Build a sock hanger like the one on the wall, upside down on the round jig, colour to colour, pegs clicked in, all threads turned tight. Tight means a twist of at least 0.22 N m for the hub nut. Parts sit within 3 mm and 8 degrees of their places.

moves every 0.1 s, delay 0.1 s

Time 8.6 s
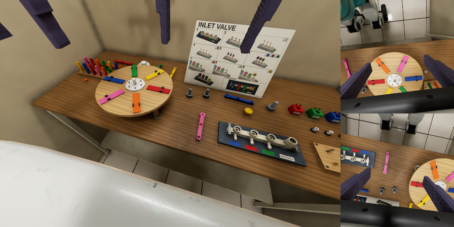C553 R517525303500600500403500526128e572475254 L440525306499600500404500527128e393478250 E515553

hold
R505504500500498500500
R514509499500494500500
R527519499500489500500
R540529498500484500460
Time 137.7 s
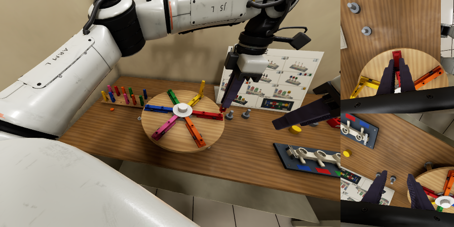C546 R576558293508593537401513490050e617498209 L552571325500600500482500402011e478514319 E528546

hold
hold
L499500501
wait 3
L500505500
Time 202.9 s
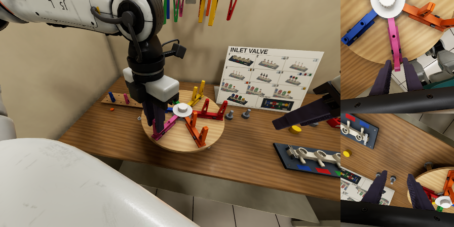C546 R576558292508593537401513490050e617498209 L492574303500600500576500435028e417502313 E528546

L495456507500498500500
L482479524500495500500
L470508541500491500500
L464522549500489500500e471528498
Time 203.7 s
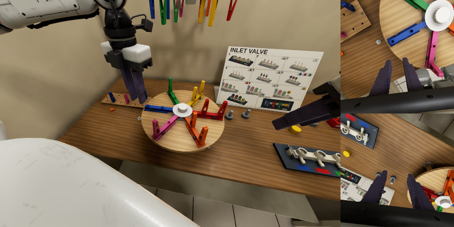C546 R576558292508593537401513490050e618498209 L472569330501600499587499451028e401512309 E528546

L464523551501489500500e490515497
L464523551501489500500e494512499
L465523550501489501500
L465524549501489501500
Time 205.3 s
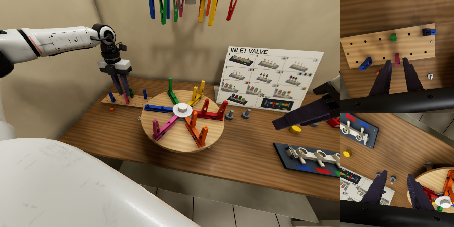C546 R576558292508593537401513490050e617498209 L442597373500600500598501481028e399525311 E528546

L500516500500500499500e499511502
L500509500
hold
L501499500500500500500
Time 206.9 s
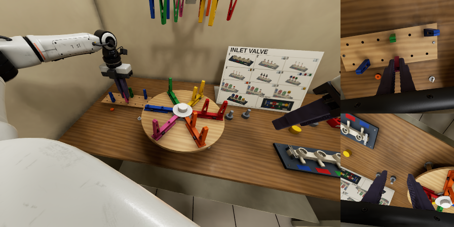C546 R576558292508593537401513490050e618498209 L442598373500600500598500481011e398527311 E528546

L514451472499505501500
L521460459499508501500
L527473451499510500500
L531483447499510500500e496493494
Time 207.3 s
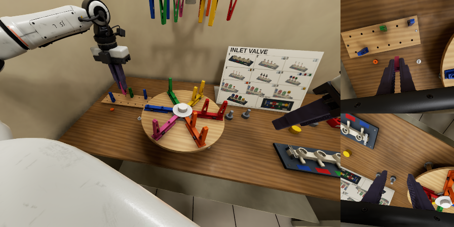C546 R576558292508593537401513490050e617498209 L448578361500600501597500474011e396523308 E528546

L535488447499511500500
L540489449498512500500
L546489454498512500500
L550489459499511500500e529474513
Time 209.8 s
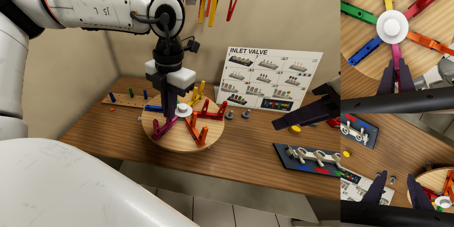C546 R576558293508593537401513490050e618498210 L502577316500600501576500435011e427506320 E528546

L501500501
L501499500
L500498500
hold
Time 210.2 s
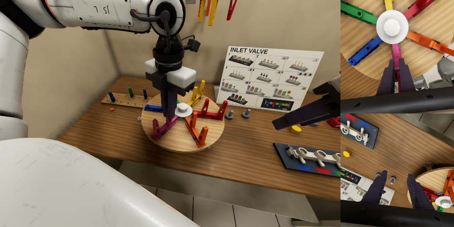C546 R576558292508593537401513490050e618498209 L502576315500600500576500435011e427506319 E528546

hold
L501499500500500500517
hold
hold
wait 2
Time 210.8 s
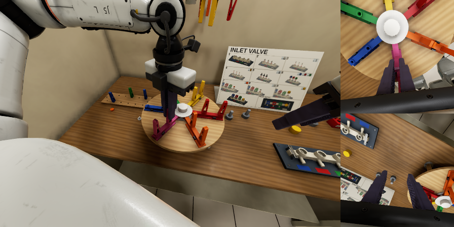C546 R576558292508593537401513490050e618498209 L502576315500600500576500435017e427506319 E528546

hold
L499500500
hold
hold
hold
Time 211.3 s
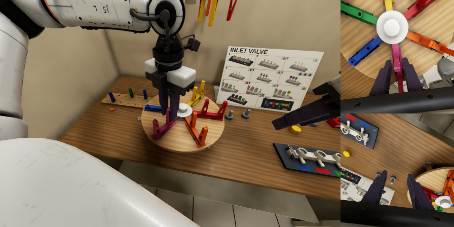C546 R576558292508593537401513490050e618498209 L502576316500600500576500435028e427506319 E528546

L500490500
L500476500
L498461502500503500500e500486492
L494455507500508501500e498486491
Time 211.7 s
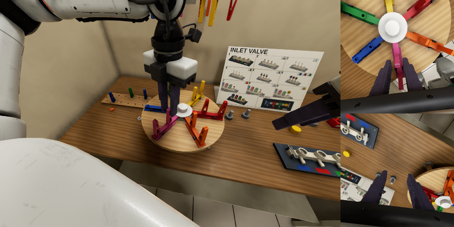C546 R576558292508593537401513490050e617498209 L502569316500600500576500435028e427505318 E528546

L482477521499523502500e490503498
L470506536498538503500e481521505
L464520544498545503500e478526505
L463521544499547503500
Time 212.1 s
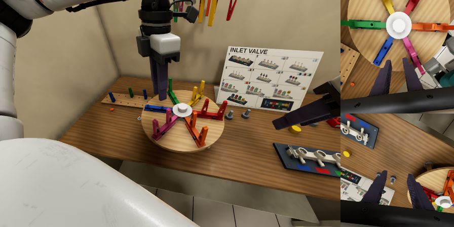C546 R576558292508593537401513490050e618498209 L492562327497600499543500410028e422506317 E528546

L464520544500547503500
L464520545501546504500
L464521545502546504500
L464520544502547503500e483513495
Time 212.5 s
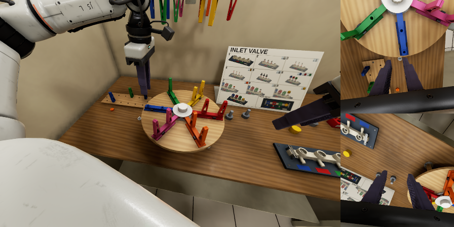C546 R576558292508593537401513490050e618498209 L476571346493600502473500404028e414516318 E528546

L465520545502547503500
L466519546503547502500
L466520546504547502500
L466520545504546502500
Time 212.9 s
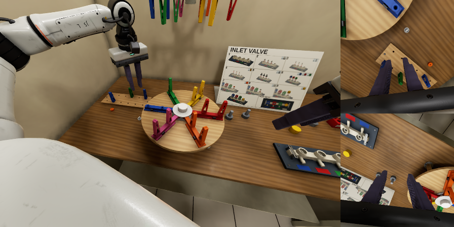C546 R576558292508593537401513490050e617498209 L461580366494599509417500444028e406523316 E528546

L467519544504545502500
L470518542504543501500
L478517532504532500500
L488515520503519500500
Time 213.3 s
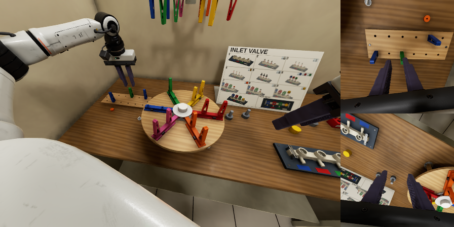C546 R576558292508593537401513490050e618498209 L447588384501599515400500506028e402529314 E528546

L496508510502509500500
hold
L500500501
hold
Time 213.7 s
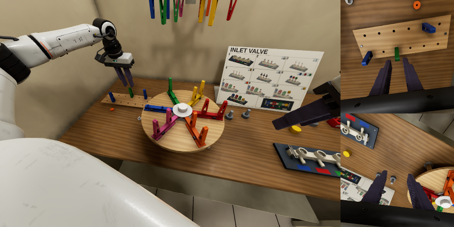C546 R576558292508593537401513490050e617498209 L445591388503598517402500518028e401530314 E528546

L500501500
L500506500e500498500
L500513500
L500518500500501500500
L499522500
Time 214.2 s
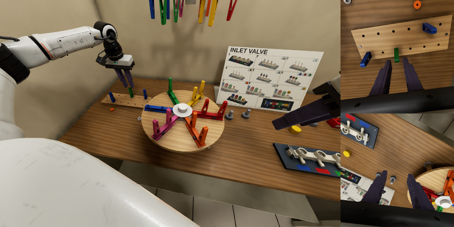C546 R576558293508593537401513490050e617498209 L445594388503598517402500518028e401530314 E528546

L500520500
L500516500
L499509500
hold
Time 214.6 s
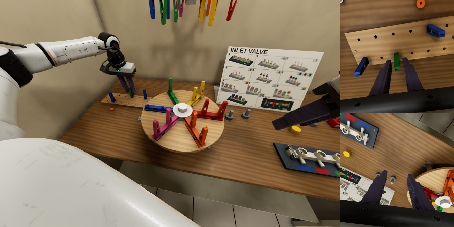C546 R576558292508593537401513490050e618498209 L444603388503598517402500519028e401533314 E528546

hold
L501500500500500500472
hold
L500500500
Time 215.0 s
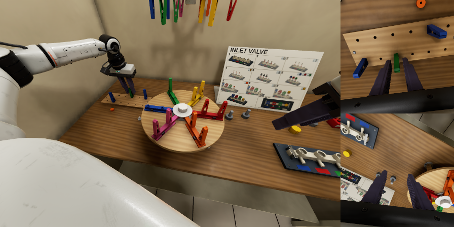C546 R576558292508593537401513490050e618498209 L444603388503598517402500519028e401533314 E528546

hold
hold
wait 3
L500488499
L501473498
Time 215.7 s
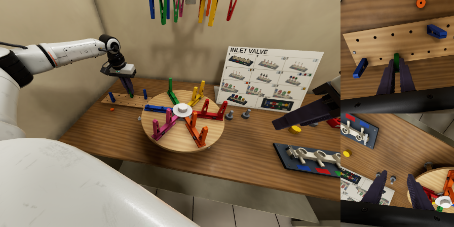C546 R576558292508593537401513490050e618498209 L444603388503598517402500519011e401533314 E528546

L506456493500499500500
L512445486500496500500
L523449473499493500500e502482498
L533461461499490500500
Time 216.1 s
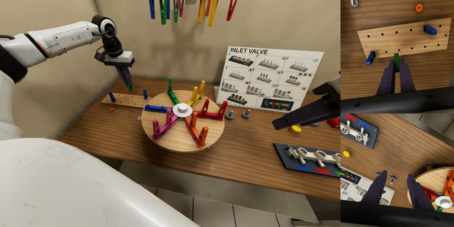C546 R576558292508593537401513490050e618498209 L447586385503598518401500516011e401529313 E528546

L540474455499488501500
L546483454499488500500
L552487458499487500500
L557488464499487500500e534479515
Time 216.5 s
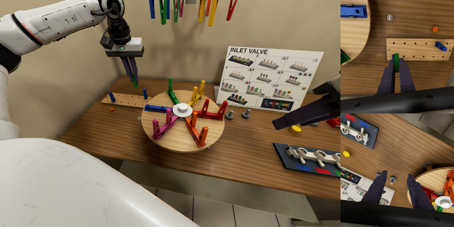C546 R576558292508593537401513490050e617498209 L464572367499598518400500499011e403523314 E528546

L561488473499487499500e545476516
L564488480499487499500e553479516
L565492486499487499500e559483514
L561499490500488499500e557487509
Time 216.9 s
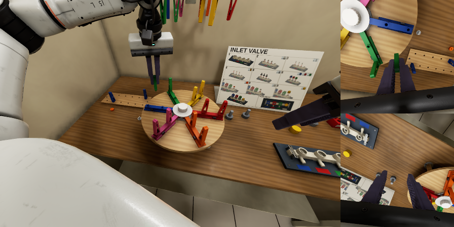C546 R576558292508593537401513490050e617498209 L490566354496598517402499479011e423513321 E528546

L540510496500492499500
L517519501
L503515503500499499500
hold
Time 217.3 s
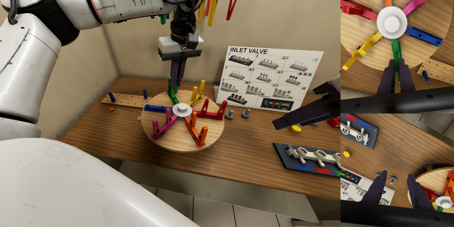C546 R576558292508593537401513490050e617498209 L508570352494599516406499467011e440511324 E528546

L500500500
hold
L500501500
L499506500
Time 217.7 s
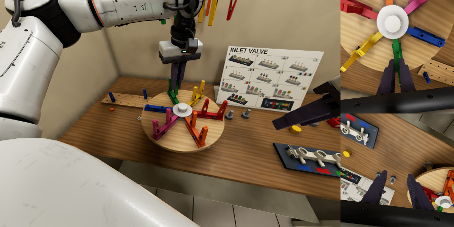C546 R576558293508593537401513490050e617498209 L508571352494599516406500467011e440512324 E528546

L498512499
L498514500
L499513500
L500516499500500500500
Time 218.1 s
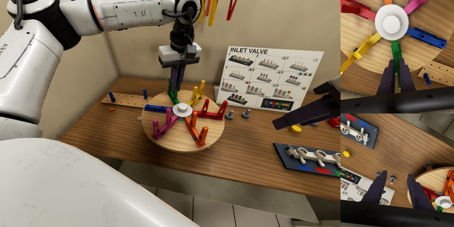C546 R576558293508593537401513490050e618498209 L508574352494598517406500467011e439513325 E528546

L501516499
L500516499
L500513499
hold
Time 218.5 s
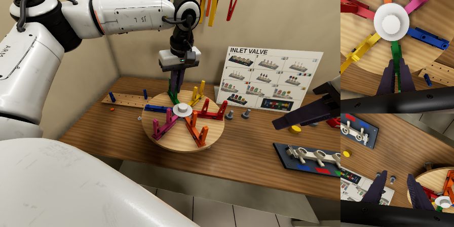C546 R576558293508593537401513490050e618498210 L508577353494598518406501466011e439514325 E528546

hold
L501506499
L501500499
L501499499
hold
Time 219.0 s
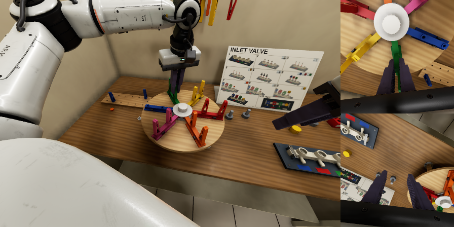C546 R576558292508593537401513490050e617498209 L508576352494598517406500466011e439514325 E528546

hold
hold
L500499499499500499516
hold
hold
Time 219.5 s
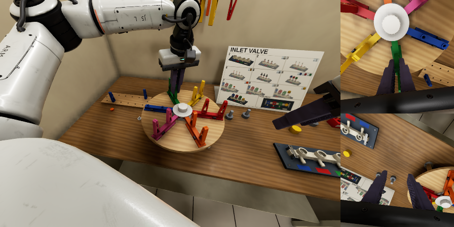C546 R576558292508593537401513490050e617498209 L508576352494598517406500466011e439514325 E528546

hold
hold
hold
L501490499
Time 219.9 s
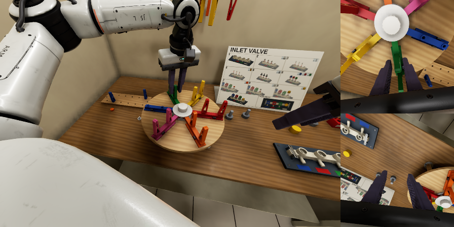C546 R576558292508593537401513490050e617498209 L508576352495599516406500467027e438514325 E528546

L501480497
L502472495
L500470495500501501500
L492475497500503501500e494487494
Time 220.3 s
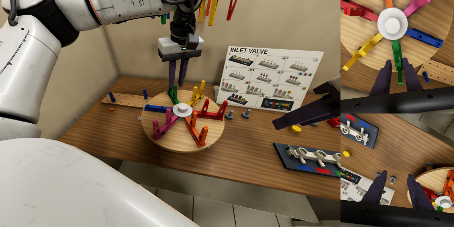C546 R576558292508593537401513490050e617498209 L508567350495599516406500467027e439511324 E528546

L480485500500505500500
L463504506500509500500
L451522512500513500500
L447531519500514500500
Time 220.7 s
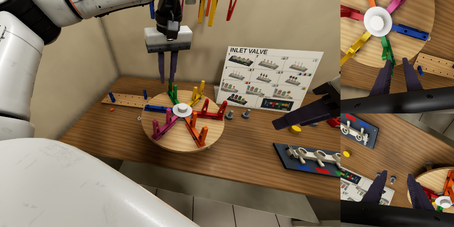C546 R576558293508593537401513490050e617498209 L497564352496598517403500477027e431510322 E528546

L450532525500515500500
L457531534500515501500
L464531543500515501500e482517495
L471531548500514500500e491513498
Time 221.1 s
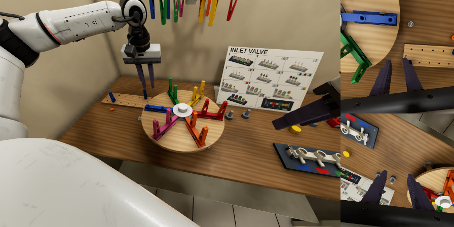C546 R576558292508593537401513490050e618498209 L476578365500598517400500500027e411522318 E528546

L476529548500513500500
L483523537501510501500
L491517524501506501500
L498509511
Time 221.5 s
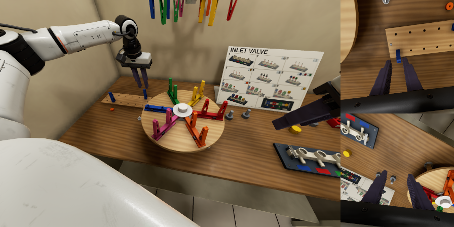C546 R576558292508593537401513490050e618498209 L466590382503599516401500517027e410527319 E528546

L500503503
L500500500501500500500
L500499500
hold
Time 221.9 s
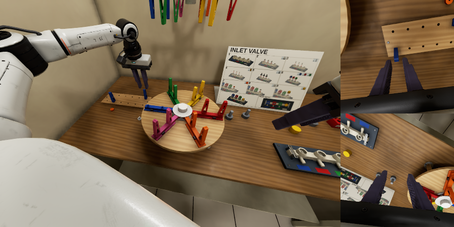C546 R576558292508593537401513490050e617498209 L466592384503599517402500519027e411528320 E528546

hold
hold
L501499500
hold
hold
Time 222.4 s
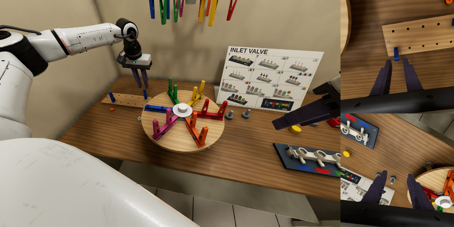C546 R576558292508593537401513490050e618498209 L466591384503598517402500518027e411528320 E528546

hold
L500507500
L501514500
L500520500
L500522500500501500500
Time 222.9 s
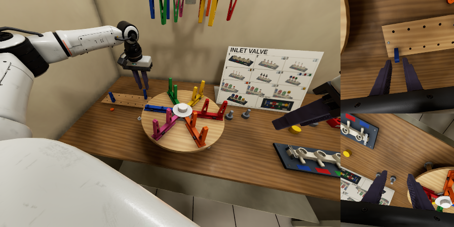C546 R576558292508593537401513490050e617498209 L466594384503598517402500518027e411529320 E528546

L500520500
L500516500
L500509500
hold
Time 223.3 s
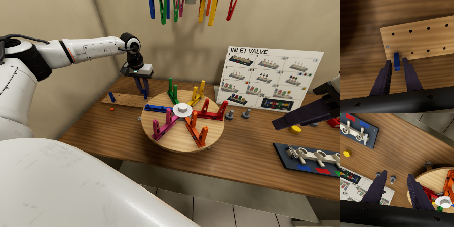C546 R576558292508593537401513490050e617498209 L466603384503598517402500519027e411532320 E528546

hold
L501499500500501499473
hold
L500500500500500500500
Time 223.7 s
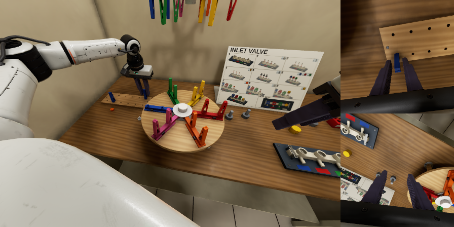C546 R576558292508593537401513490050e617498209 L466603384504598517402500520027e411532320 E528546

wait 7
L500501500
hold
hold
L499489499
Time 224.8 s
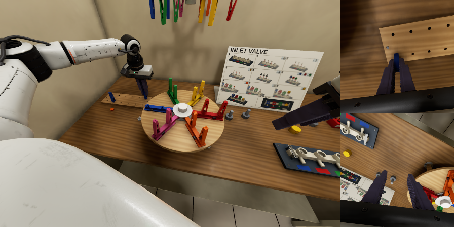C546 R576558293508593537401513490050e617498209 L466603384504598517402500520011e411532320 E528546

L499474498500499500500
L500455493500494500500e499483497
L501443483500488500500e498478495
L502447466500476500500
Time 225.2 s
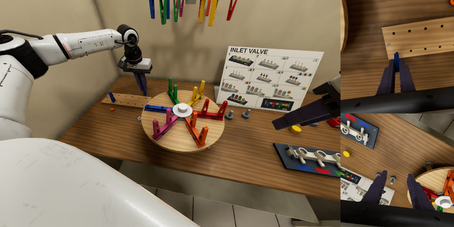C546 R576558292508593537401513490050e618498209 L466592383503598517401500516011e410528319 E528546

L503460451499464500500
L508472444499457500500
L515481443498454500500e509482500
L526485447498452500500e523472504
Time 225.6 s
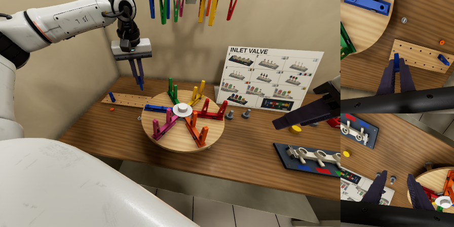C546 R576558293508593537401513490050e618498209 L468573364495598518405501468011e407521316 E528546

L537485452498450500500e536468507
L546488457499451500500e546472509
L550494462499454500500e549478508
L536507475499468499500
